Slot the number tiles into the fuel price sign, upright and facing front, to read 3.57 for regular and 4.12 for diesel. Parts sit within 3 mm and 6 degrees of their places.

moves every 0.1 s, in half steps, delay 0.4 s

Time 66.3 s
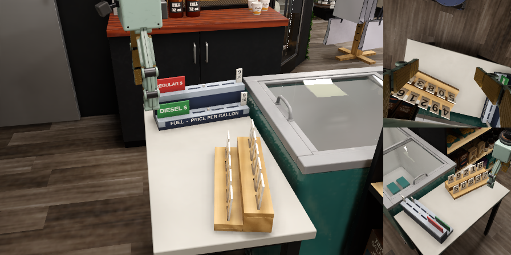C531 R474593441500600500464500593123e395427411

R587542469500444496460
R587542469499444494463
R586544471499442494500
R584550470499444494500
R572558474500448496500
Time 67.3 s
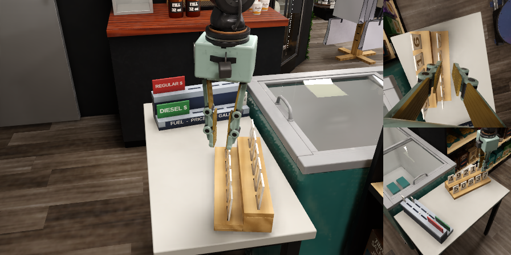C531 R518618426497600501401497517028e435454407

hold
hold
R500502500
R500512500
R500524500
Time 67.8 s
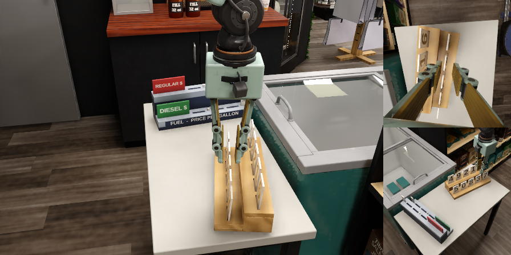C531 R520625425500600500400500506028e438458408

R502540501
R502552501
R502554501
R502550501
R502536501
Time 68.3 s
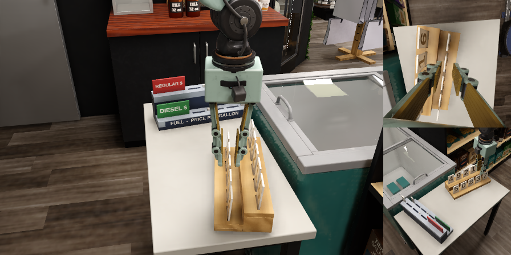C531 R520630425500600500400500506028e440460409

R500526500501500498472
R497514501
R497508501
hold
hold
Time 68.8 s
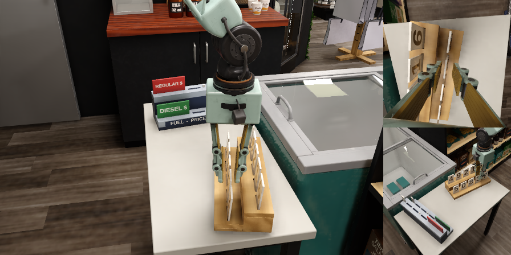C531 R520642426500600500400500506028e446467410

hold
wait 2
R500488500
R500472500
R500450500
R502436501
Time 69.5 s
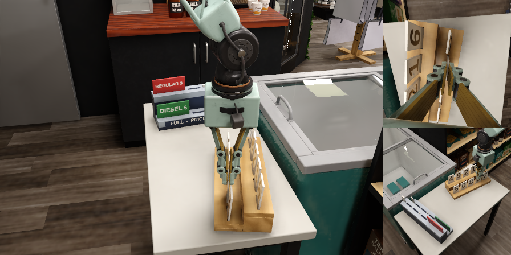C531 R520643426500600500400500506002e446467410

R500416504499490502500
R498404511499478502500
R495410535499470502500
R490424562501464503500
R485444585499462502500
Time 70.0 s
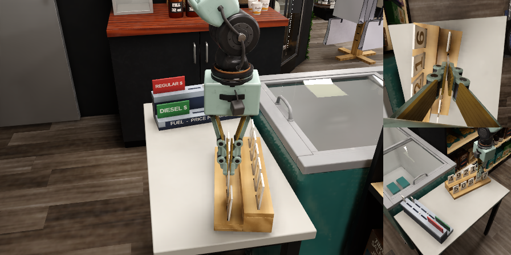C531 R520631426501600500400501505002e439459409

R485458597499462502500
R483472604501462503500
R483480604502462501500
R483486604503462499500
R481490606503462499500
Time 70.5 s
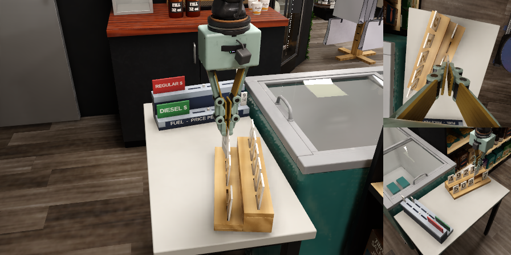C531 R517609441501600499403500474002e428451417

R483494607503462502500
R483496607503462502500
R484494605504462500500
R481494606503462499500
R481496606503462499500
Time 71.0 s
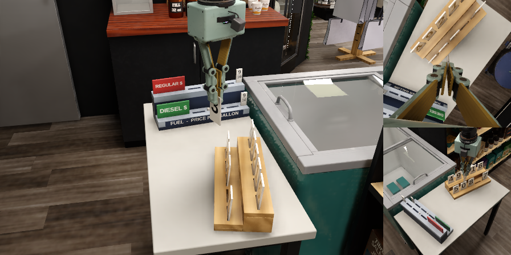C531 R512604470500600499420499441002e424452432

R484496605503464499500
R484492605503462499500
R481494606504462500500
R481496606504462500500
R484496605503462499500
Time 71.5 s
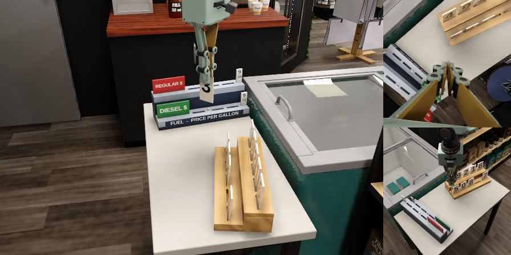C531 R507603499500600499446499416002e421458448

R484496605503464499500
R483496604503464499500
R483506595503462499500
R487518581503462499500
R493534552504462500500
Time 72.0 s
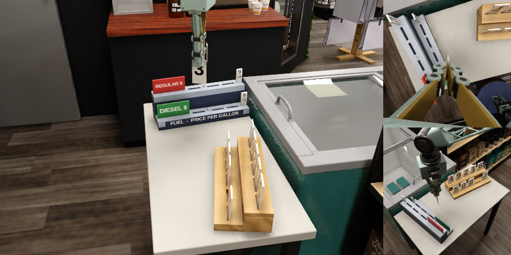C531 R502601528500600499480499402002e419467464

R498546522504464500500
R500546504504474500500
R499538497503484499500
R501520498
R500506500
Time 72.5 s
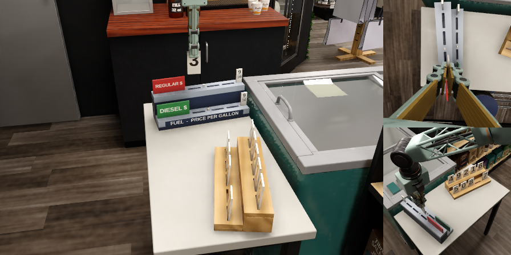C531 R499606549500600498517499401002e420477476

R498500499500500500500
hold
hold
R501510498
R501520498
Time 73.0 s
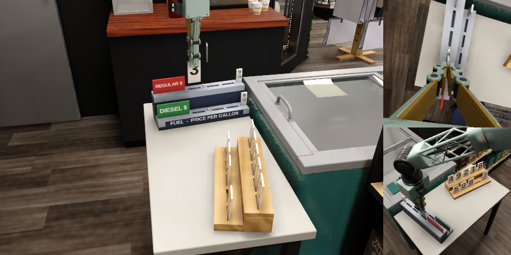C531 R499612549500600500527500404002e420478476

R500524500
R500522500
R500520500
R500522500
R500522500
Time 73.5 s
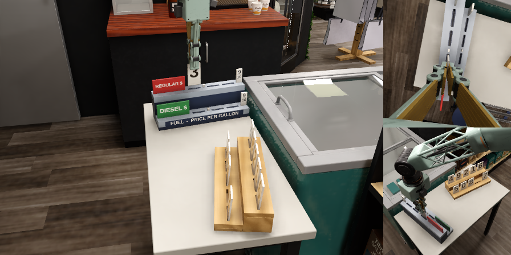C531 R499616549500600500527500404002e421480477

R500522500
R500518500
R500514500
hold
hold
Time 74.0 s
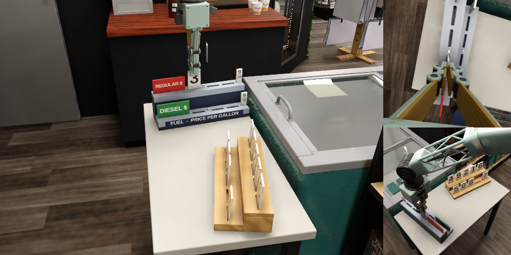C531 R499622549500600500527500404002e423482478

R500502500500500500510
R500500500500500500509
hold
R500500500
hold
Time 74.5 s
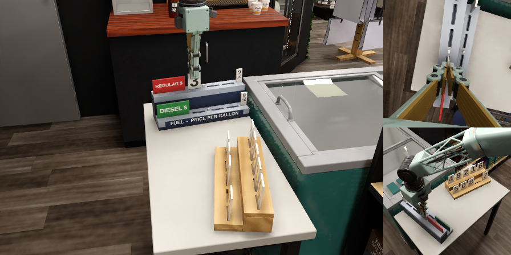C531 R499624549500600500527500404004e423483478

hold
hold
R500484500
R500468500
R501454494
R506454483500502500500
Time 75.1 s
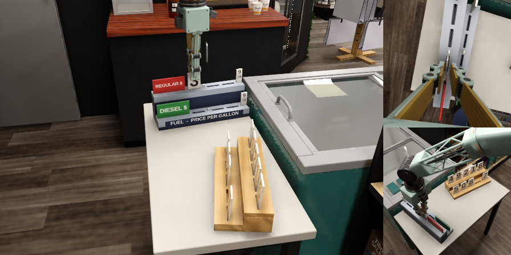C531 R499624549500600500527500404015e423483478

R514458455499514502500
R523468425499528502500
R530484406500544500500
R531492400500558500500
R533500398499570502500
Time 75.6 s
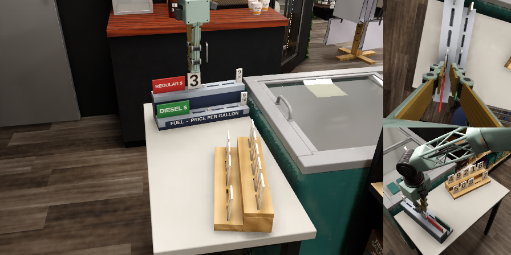C531 R500614546501600500525500403015e421476473

R534504396499578502513
R534506396497580501500
R532504395497580501500
R534506396497580501500
R534506396497580501500
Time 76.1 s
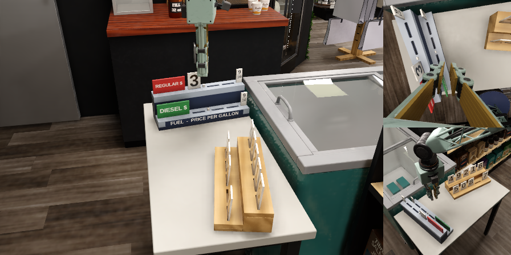C531 R508611520500600501473501404015e425467457

R533510398497580501500
R531518400497578501500
R526530415497568501500
R519544434497558501500
R511546462497540498500
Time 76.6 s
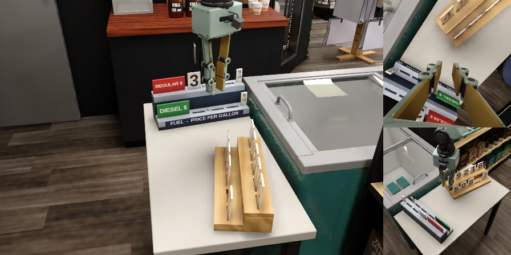C531 R517613491500600501413501451028e431463441

R504538486497524498500
R500520500497512498500
hold
hold
R500500500
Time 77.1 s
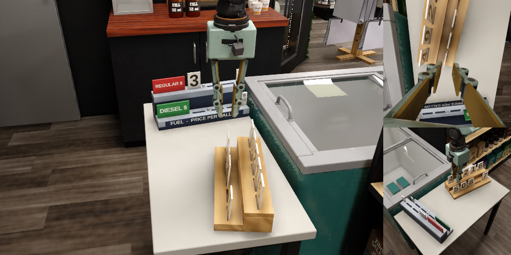C531 R523622473500600501400500503028e438467435

hold
hold
R500510500
R500524500
R502544501
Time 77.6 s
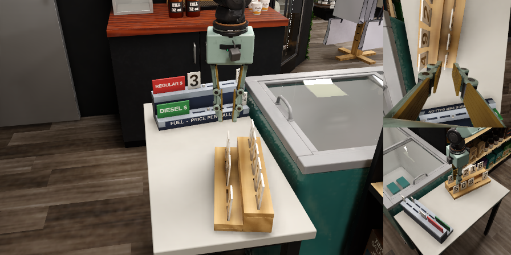C531 R523624473500600500400500506028e438467435

R502556501
R500558500
R500548500
R500536500
R500528500500498500472
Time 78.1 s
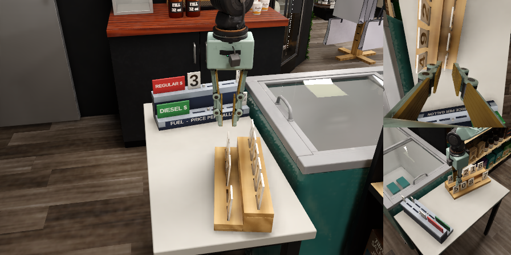C531 R523631473500600500400500506028e441472437

R500516500
R500508500
hold
hold
hold
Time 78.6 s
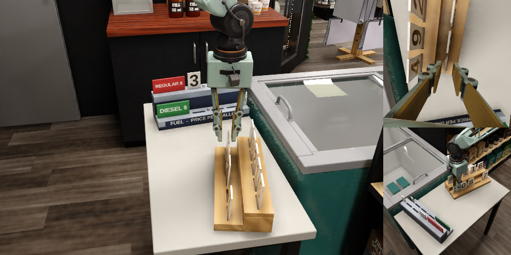C531 R523642473500600499400500505027e444477439

hold
hold
R500488500
R499474502
R499454509
R498444522
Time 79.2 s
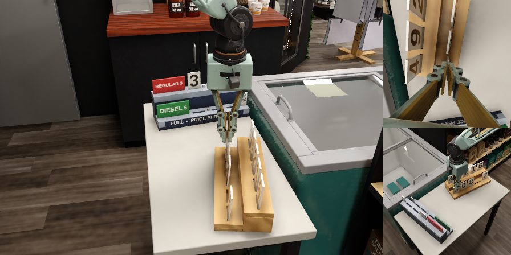C531 R523643473500600500400500505002e444477439

R496438549500488500500
R494442574500476500500
R493450592499462502500
R492456596499450502500
R494462597502438501500
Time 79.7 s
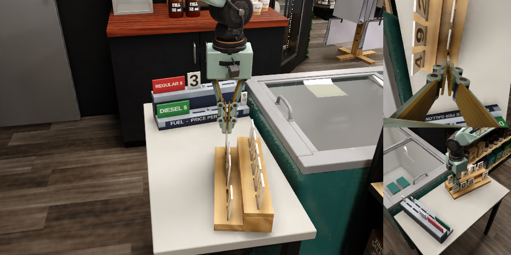C531 R523632477501600500400501504002e439471439

R493464599503432499500
R495466600503432499500
R493466599502432501500
R493464599502432501500
R495464600503430499500
